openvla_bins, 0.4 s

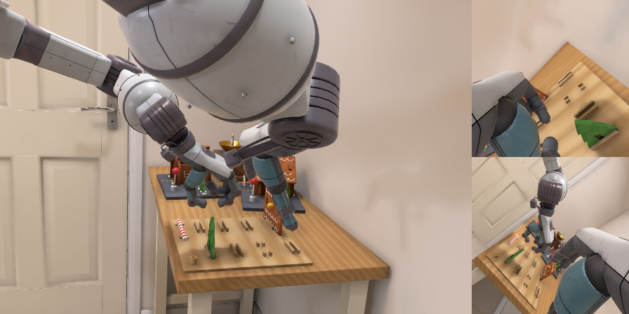R 58 59 748, 17 78 61, -35 -53 77, 119, tips 21 -14 152, 30 130 154, 6 130 155. L -58 121 1105, -6 90 44, -97 5 -23, 13, tips 24 -34 133, 26 -80 135, 9 -54 93. Base. Camera 480, 6 -97 -22

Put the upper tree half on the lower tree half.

128 128 128 128 128 128 255 128 128 128 128 128 128 128 128 128 131 133 101 128 127 127 21 128 128 127 128 130 127 127 128 126 128 128 128
